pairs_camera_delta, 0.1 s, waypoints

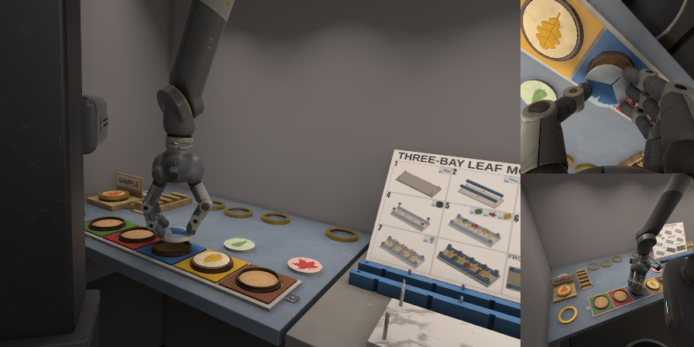R -194 118 845, -7 98 18, -100 -6 -8, 51, tips 0 -35 175, 30 30 177, 0 39 178, -30 33 177. Base. Camera 358, 7 -98 -19

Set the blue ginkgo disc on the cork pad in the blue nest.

position x=-9 y=+11 z=-4 rotation rx=+0.3 ry=-3.9 rz=-0.7 grip=-15 thumb thumb_x=+0 thumb_y=+13 thumb_z=-4 index index_x=+0 index_y=-3 index_z=-1 middle middle_x=+0 middle_y=-11 middle_z=-2 ring ring_x=+0 ring_y=-4 ring_z=-1 | base forward=+0 left=+0 turn_left=+0.0
